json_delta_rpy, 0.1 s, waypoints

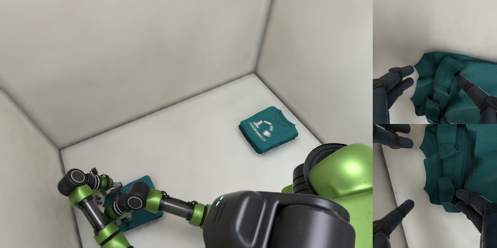R 420 274 72, 10 28 -96, -4 -96 -28, 70, tips 0 -44 145, 12 43 147, -12 43 147. L 535 268 63, 0 2 -100, 3 -100 -2, 71, tips 0 45 146, 12 -43 146, -12 -43 146. Base. Camera 41 99 1107, 53 -23 -82, -44 -90 -4

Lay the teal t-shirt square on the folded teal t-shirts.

{"right": {"position": {"x": -0.3, "y": -3.7, "z": 4.3}, "grip": 0.47, "thumb": {"thumb_x": 0.0, "thumb_y": 9.0, "thumb_z": 0.0}, "index": {"index_x": 0.0, "index_y": -8.0, "index_z": 0.0}, "middle": {"middle_x": 0.0, "middle_y": -8.0, "middle_z": 0.0}}, "left": {"position": {"x": 0.9, "y": -3.0, "z": 5.0}, "rotation": {"roll": -0.7, "pitch": 0.1, "yaw": 0.0}, "grip": 0.47, "thumb": {"thumb_x": 0.0, "thumb_y": -8.0, "thumb_z": 0.0}, "index": {"index_x": 0.0, "index_y": 9.0, "index_z": 0.0}, "middle": {"middle_x": 0.0, "middle_y": 9.0, "middle_z": 0.0}}, "base": {"forward": 0.1, "left": 0.4, "turn_left": 0.0}}
